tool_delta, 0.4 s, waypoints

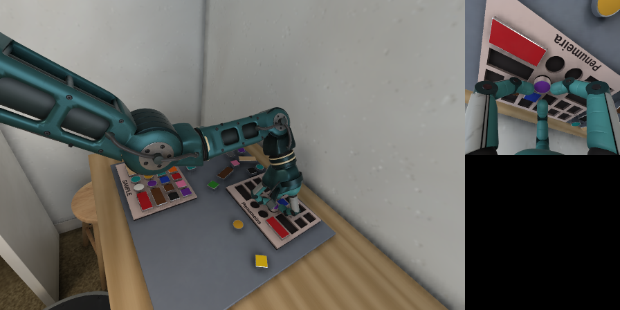R 177 448 420, 9 98 16, -57 -8 82, 27, tips 0 -24 137, 20 11 137, -17 10 135. Base. Camera 476, 7 58 81, 99 -12 0

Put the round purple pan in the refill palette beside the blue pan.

R501500506500500500486t500503498i497496498m500500500 B500500500
